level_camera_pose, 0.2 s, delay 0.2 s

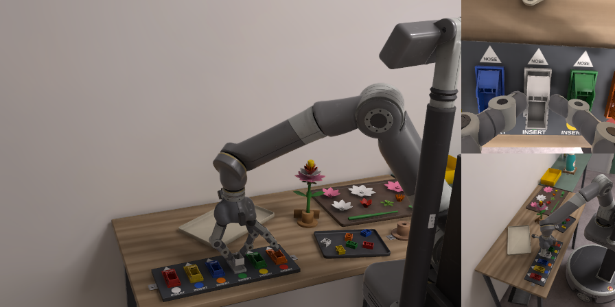R 14 784 1265, 3 100 6, 94 -5 35, 23, tips 0 -24 176, 30 112 167, 0 22 178, -30 111 167. Camera 845, 0 36 93, 100 0 0
R503696566503600506594495535023t500500500i500500500m500500500r500500500

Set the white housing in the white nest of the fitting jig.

R503700567502600506593496535008t500503499i500505496m500495498
